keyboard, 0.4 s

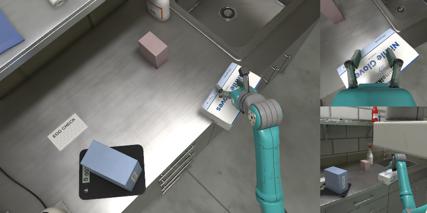R 197 989 471, -26 67 70, 95 5 31, 68. Camera 1985, -4 93 37, 100 4 0

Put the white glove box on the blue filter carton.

> d22 r15 s21 i2 e8 j13 z8
